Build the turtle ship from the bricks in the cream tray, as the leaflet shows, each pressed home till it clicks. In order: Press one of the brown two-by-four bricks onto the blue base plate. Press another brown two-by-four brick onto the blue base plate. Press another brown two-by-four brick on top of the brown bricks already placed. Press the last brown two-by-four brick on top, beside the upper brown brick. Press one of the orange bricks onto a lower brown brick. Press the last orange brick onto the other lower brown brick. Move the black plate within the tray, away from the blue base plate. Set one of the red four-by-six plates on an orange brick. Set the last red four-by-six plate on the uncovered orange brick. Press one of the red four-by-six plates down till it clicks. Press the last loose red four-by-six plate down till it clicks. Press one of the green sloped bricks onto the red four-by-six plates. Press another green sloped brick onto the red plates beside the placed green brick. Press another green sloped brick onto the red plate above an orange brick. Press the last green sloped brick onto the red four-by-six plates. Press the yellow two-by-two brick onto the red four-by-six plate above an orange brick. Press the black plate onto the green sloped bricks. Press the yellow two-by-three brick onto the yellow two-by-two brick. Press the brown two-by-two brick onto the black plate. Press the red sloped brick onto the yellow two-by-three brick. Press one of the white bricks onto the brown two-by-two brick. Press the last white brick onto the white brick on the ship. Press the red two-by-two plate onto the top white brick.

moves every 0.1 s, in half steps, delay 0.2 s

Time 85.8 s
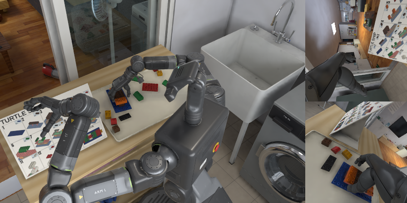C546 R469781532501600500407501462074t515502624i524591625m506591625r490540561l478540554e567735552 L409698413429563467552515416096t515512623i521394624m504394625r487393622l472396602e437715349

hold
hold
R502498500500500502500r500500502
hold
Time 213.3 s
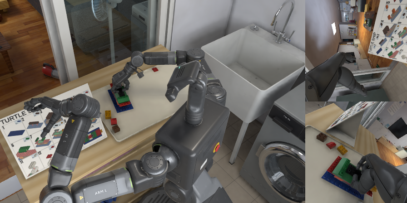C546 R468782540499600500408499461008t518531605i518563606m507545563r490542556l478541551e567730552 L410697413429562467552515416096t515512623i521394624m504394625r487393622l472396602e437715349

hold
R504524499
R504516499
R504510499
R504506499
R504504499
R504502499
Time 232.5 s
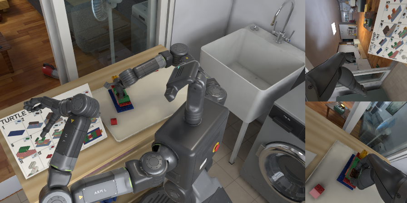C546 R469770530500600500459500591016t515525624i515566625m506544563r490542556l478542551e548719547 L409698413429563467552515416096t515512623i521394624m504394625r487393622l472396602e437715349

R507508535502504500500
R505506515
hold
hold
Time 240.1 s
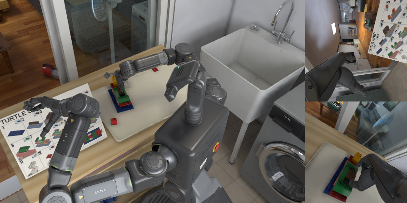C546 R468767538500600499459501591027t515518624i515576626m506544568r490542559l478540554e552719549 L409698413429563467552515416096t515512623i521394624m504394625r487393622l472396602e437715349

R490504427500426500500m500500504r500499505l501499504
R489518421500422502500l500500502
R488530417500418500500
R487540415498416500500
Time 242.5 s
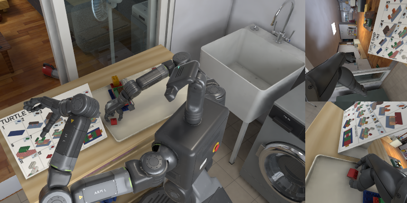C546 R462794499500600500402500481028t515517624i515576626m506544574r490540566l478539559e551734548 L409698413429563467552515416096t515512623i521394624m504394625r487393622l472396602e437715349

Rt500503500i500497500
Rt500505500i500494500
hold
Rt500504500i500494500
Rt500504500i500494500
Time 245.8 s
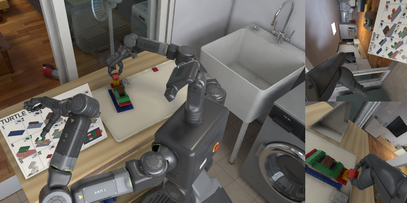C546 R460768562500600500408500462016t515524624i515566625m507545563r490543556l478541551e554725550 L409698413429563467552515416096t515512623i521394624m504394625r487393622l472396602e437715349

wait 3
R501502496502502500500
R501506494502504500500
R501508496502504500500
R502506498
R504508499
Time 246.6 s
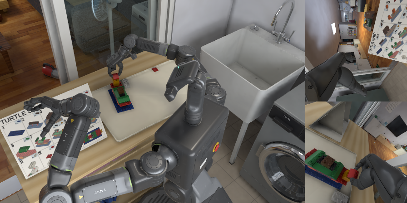C546 R460769562501600501407501463016t515524624i515566625m507545563r490543556l478541551e554725550 L409698413429563467552515416096t515512623i521394624m504394625r487393622l472396602e437715349

R504508499
R502506500
hold
hold
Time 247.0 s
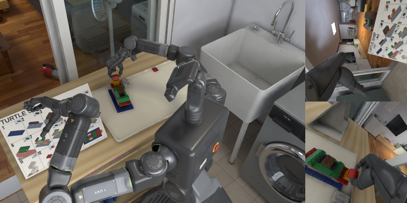C546 R460771561500600501407501464016t515524624i515565625m507545563r490543556l478541551e555726550 L409698413429563467552515416096t515512623i521394624m504394625r487393622l472396602e437715349

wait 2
R500498500
R500494500
R500494500502500500500
hold
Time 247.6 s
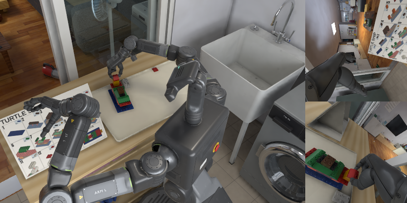C546 R460771562501600501407501464016t515524624i515565625m507545563r490543556l478541551e554726550 L409698413429563467552515416096t515512623i521394624m504394625r487393622l472396602e437715349

R502500498
R504504499
R504506499
R502502500
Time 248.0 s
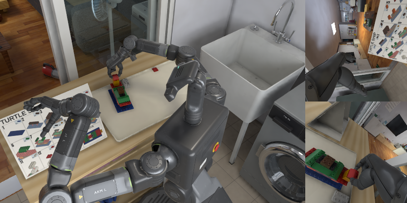C546 R459771562501600502407501464016t515524624i515565625m507545563r490543556l478541551e554726550 L409698413429563467552515416096t515512623i521394624m504394625r487393622l472396602e437715349

hold
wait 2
R502504500t502527491i504474490m500500501r500500501
R504510499500500498500t504536486i506466484
R504516499t505537485i507465483
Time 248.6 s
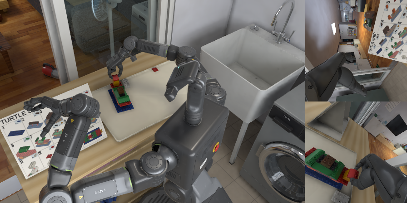C546 R459771562501600502407501464016t515525624i515565625m507545563r490543556l478541551e554726550 L409698413429563467552515416096t515512623i521394624m504394625r487393622l472396602e437715349

R504520499i507464483r500500499
R504522501m500500499
R504522501
R504524499
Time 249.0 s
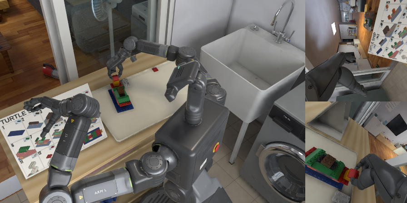C546 R460772562501600502407501464015t515525624i515565625m507545563r490543556l478541551e554726550 L409698413429563467552515416096t515512623i521394624m504394625r487393622l472396602e437715349

hold
hold
Rt504533487i506466485
R504516499t503529490i505470488
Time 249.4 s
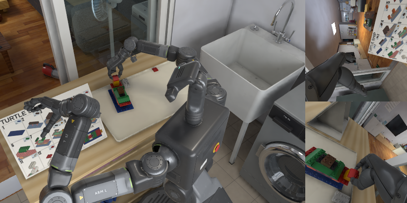C546 R460772562500600502407501464015t515526624i515565625m507545563r490543556l478541551e554727550 L410697413429562467552515416096t515512623i521394624m504394625r487393622l472396602e437715349

R504512499t503526492i504474490
R502508500t503523493i504476491
R502504500t503522494i504478492
R502502500500500500500t503521494i504479493
R504502499t501520495i502480494
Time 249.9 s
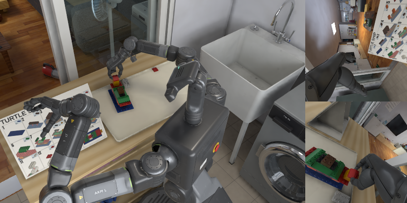C546 R460772562501600502407502464016t515525624i516565625m507545562r490543556l478541551e554726550 L409698413429563467552515416096t515512623i521394624m504394625r487393622l472396602e437715349

Rt501519495i502481494
hold
Ri503481494
hold
Rt502518495i503482494
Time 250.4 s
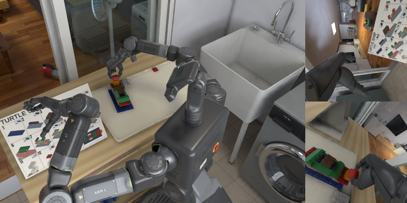C546 R459772562501600502407501464018t515523624i515566626m507545562r490543556l478541551e555726550 L409698413429563467552515416096t515512623i521394624m504394625r487393622l472396602e437715349

R502498500t501509498i502491498
Rt500499500i500499500
Ri500501500
R504496499t500499500i500502500
R504490499t500499500i500502500
R504482499t500497500i500502500
R506468501t500493500i500508500m500499504r500499504l500499501
R515454501500498500500t500496500m500499506l501498505
R537448501500496500500i500505500r500498507l500499504
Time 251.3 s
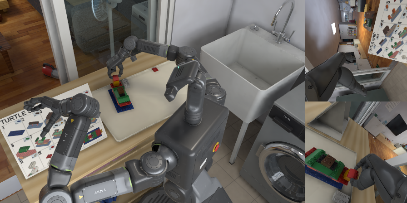C546 R460769562501600502407502464023t514520624i515571626m507545563r490543556l478541551e555725550 L409698413429563467552515416096t515512623i521394624m504394625r487393622l472396602e437715349

R566454503500494500500m500500506l500499503
R597466508498492500500m500500506r499500503l500500502
R620478509498488500500r500500502
R634492510498488500500t501500500r500500502l501500502e618500508
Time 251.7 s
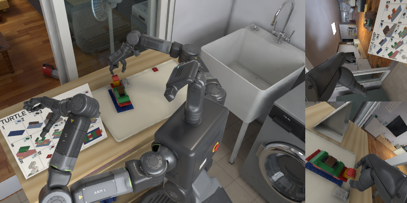C546 R468762562501600502408502462027t514518624i515576626m507544570r490541563l478540555e565723552 L409698413429563467552515416096t515512623i521394624m504394625r487393622l472396602e437715349

R641500511498488500500e626502498
R647508510498486500500r500500502l500500502e624502490
R647512510500486500500l500500502
R647518510500486498500m499500501
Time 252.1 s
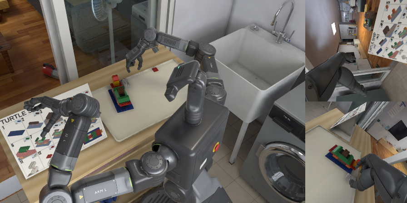C546 R493760565500600501411501455027t515518624i515576626m507544574r490541565l479539558e588723553 L409697413429562467552515416096t515512623i521394624m504394625r487393622l472396602e437715349

R649522510498486498500r500499500
R647524510498486498500
R644528509498486500500
R644532509500486500500
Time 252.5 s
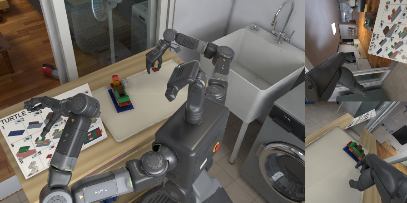C546 R525764568500600501416500446027t515518624i515576626m506544574r490540566l478539559e610724547 L410697413429562467552515416096t515512623i521394624m504394625r487393622l472396602e437715349

R642536509500488498500
R640538509500488498500
R638544510498488498500
R630550509498488500500e548490462
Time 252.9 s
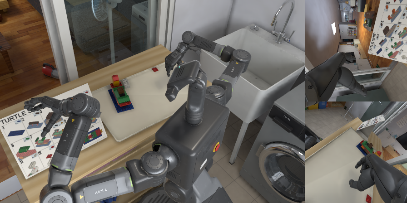C546 R549770570500600501420500439027t515518624i515576626m506544574r490540566l478539559e627721538 L410697413429562467552515416096t515512623i521394624m504394625r487393622l472396602e437715349

R618554510498488498500e535494469
R593554508500490500500e522498479
R566552505
R539542503500496498500
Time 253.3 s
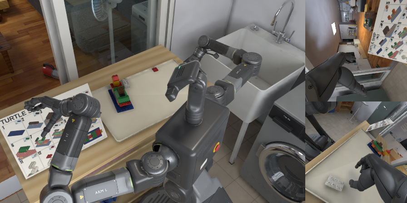C546 R573780572499600500425499433027t515518624i515576626m506544574r490540566l479539559e635719531 L410697413429562467552515416096t515512623i521394624m504394625r487393622l472396602e437715349

R518528500
R504514499
R498506500
hold
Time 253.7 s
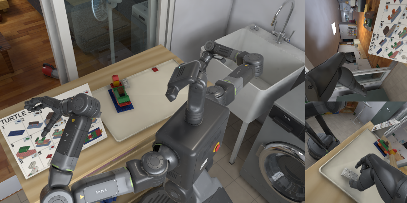C546 R581788573500600499427499432027t515518624i515576626m506544574r490540566l479539559e635719531 L410697413429562467552515416096t515512623i521394624m504394625r487393622l472396602e437715349

hold
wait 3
R495498497
R493498497
hold
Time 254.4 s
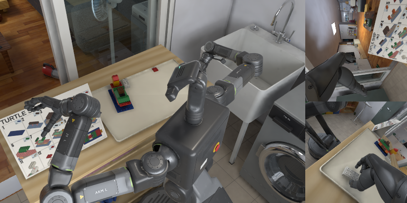C546 R581788573500600500427500432027t515518624i515576626m506544574r490540566l479539559e635719531 L410697413429562467552515416096t515512623i521394624m504394625r487393622l472396602e437715349

hold
hold
R498512498
R496524499
R496530499502500500500
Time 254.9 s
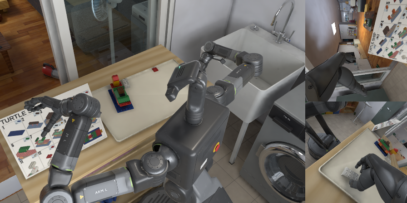C546 R580788573500600500427500432027t515518624i515576626m506544574r490540566l479539559e635719531 L410697413429562467552515416096t515512623i521394624m504394625r487393622l472396602e437715349

R498524498
R498514498
hold
hold
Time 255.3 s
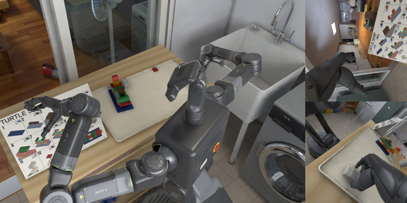C546 R580794572500600500427500432027t515518624i515576626m506544574r490540566l479539559e634720532 L410697413429562467552515416096t515512623i521394624m504394625r487393622l472396602e437715349

hold
Rt500505500i500494499
hold
Ri500494500
Rt500504500i500496500
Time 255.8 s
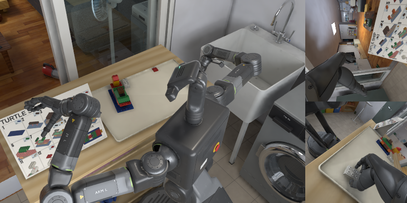C546 R580794572500600500427500432022t515521624i515572625m506544574r490540566l479539559e634720532 L410697413429562467552515416096t515512623i521394624m504394625r487393622l472396602e437715349

Ri500496500
Rt500504500i500495500
Rt500504500
Rt500505499i500495499m500500499
Rt500511497i501489497m501500497r500500497l500500498
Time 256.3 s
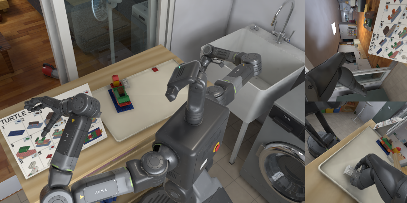C546 R580794572500600500427500432017t515524625i515568626m506544574r490540566l479539559e634720532 L410697413429562467552515416096t515512623i521394624m504394625r487393622l472396602e437715349

Rt501517496i502484495l501500497
R500492498t501516496m500500497r500500497
R498482498t502517496i503483495m500500497r500500497l501501498
R491468498500504500500m500500497r500500497l501500498
R481454496500508500500m500500497l500500498
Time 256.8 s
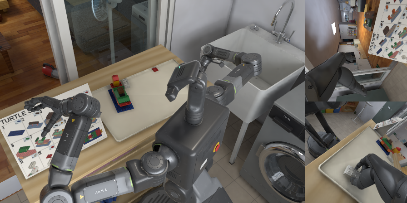C546 R580793572500600500427500432015t515526624i515567625m506544570r490540562l479540556e634720532 L410697413429562467552515416096t515512623i521394624m504394625r487393622l472396602e437715349

R463444489500518500500m500500497r500500497l500500498
R439440481500530500500
R416442476500542500500m500500497r500501497l500501498
R394444470500552500500
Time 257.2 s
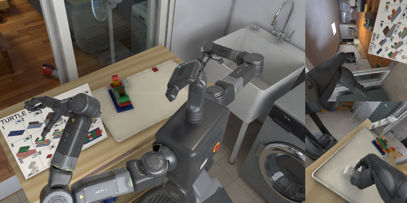C546 R574784570500600500420500440015t515526624i516567625m507544567r490540559l479540554e636718529 L410697413429562467552515416096t515512623i521394624m504394625r487393622l472396602e437715349

R377448465500560500500i501483495m500500497l500501498
R366454461498566502500
R364462461498566502500m500501498r499501499
R368468462498566502500
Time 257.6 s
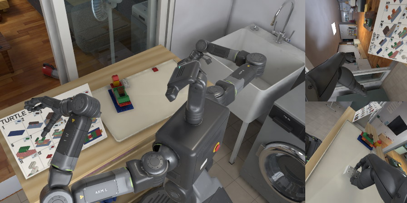C546 R552774564501600501404501473015t515526624i515567625m507544564r490540557l478541552e636718529 L410697413429562467552515416096t515512623i521394624m504394625r487393622l472396602e437715349

R373474464500564500500
R375478463500562500500r500502499l500501499
R375480463500562500500
R371482464500566502500e381536570
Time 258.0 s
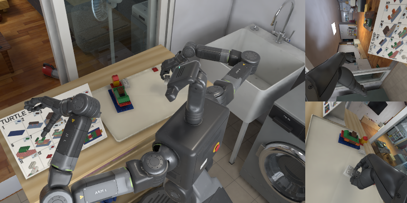C546 R528769557501600500401501515015t515526624i515567625m507545563r490542556l478541551e627721538 L410697413429562467552515416096t515512623i521394624m504394625r487393622l472396602e437715349

R362480462500572502500e347532573
R356482461500574502500e319526566
R354486461500574502500
R358492462502572502500
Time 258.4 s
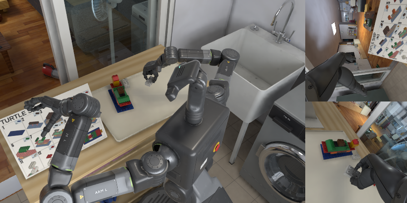C546 R502766549500600499417501556015t515526624i515567625m507545563r490543556l478542551e600727550 L410697413429562467552515416096t515512623i521394624m504394625r487393622l472396602e437715349

R366496461502568500500
R390500467500558500500
R413504472500546500500
R448508484500530500500
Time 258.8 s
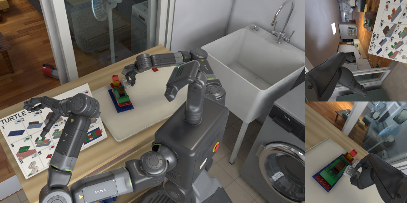C546 R476765541500600500449500586015t516526624i515567625m507545563r490543556l478542551e562730551 L409698413429563467552515416096t515512623i521394624m504394625r487393622l472396602e437715349

R472510491500516500500
R491506498
R500502500502502502500e498494500
hold
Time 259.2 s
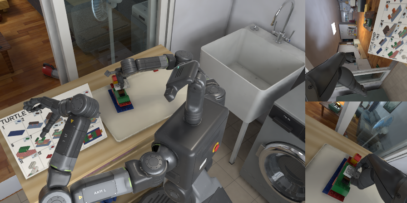C546 R469766539500600500462500592015t516526624i515567625m507545563r490543556l478542551e550731548 L409698413429563467552515416096t515512623i521394624m504394625r487393622l472396602e437715349

Rt500517495
hold
hold
hold
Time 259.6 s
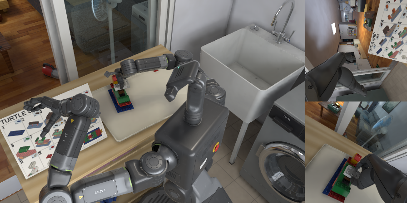C546 R469767539500600501462499592015t515526624i515567625m507545563r490543556l478542551e550730548 L409698413429563467552515416096t515512623i521394624m504394625r487393622l472396602e437715349

R506498501
hold
R506498501
hold
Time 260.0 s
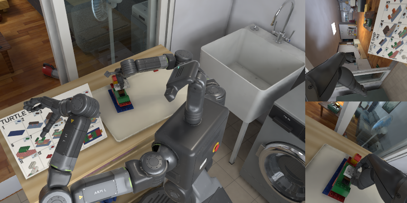C546 R469767539500600501462499592015t514526624i515567625m507545563r490543556l478542551e551730548 L409698413429563467552515416096t515512623i521394624m504394625r487393622l472396602e437715349

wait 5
R502504502498502500500
R502508502
R502510502498502500500
R502508500
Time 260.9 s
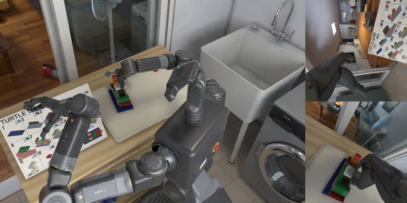C546 R469768539500600500462500593015t514526624i515567625m507545563r490543556l478542551e551731548 L409698413429563467552515416096t515512623i521394624m504394625r487393622l472396602e437715349

R502508500
R504508499
hold
R504502499
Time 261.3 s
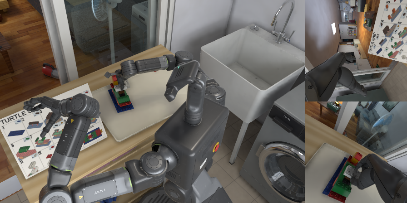C546 R469769539499600500463500593015t514526624i515567625m507545563r490543556l478542551e551732548 L409698413429563467552515416096t515512623i521394624m504394625r487393622l472396602e437715349

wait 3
R504504499t503526491i505474490m500500501l500499501
R504510499t505535486i507465484
R504516501498500498500t504536485
R504520501i506464483l501500500
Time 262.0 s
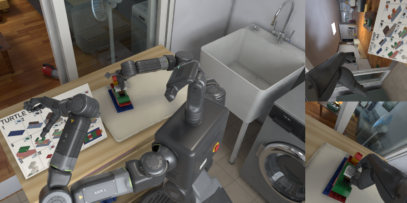C546 R469770539499600500463500593015t515527624i516567625m507545563r490543556l478542551e551732548 L409698413429563467552515416096t515512623i521394624m504394625r487393622l472396602e437715349

R504522501m500500499
R504520501
R506522501
hold
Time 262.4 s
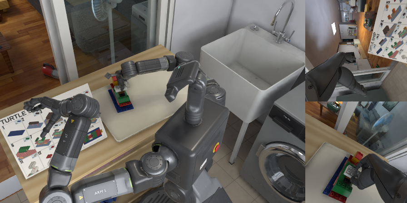C546 R469771539499600499463500593014t515527624i515567625m507545563r490543556l478541551e552733548 L409698413429563467552515416096t515512623i521394624m504394625r487393622l472396602e437715349

hold
R504520501t504533487i506467486
R504514501t503528490i505471489
R504508501t503525492i505474491
R502506500500500498500t502523493i502477492
R500504498t500521493i499478492
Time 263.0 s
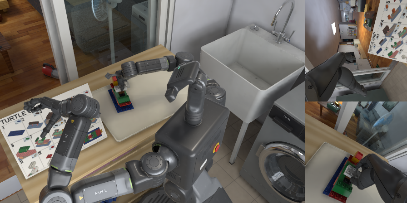C546 R470771540499600499463500593014t517527624i520567626m507545562r490543556l478542551e552733548 L410697413429562467552515416096t515512623i521394624m504394625r487393622l472396602e437715349

R500502498t500520494i500480493
Rt501519495i502481494
R504500499
Rt502518495i502482495
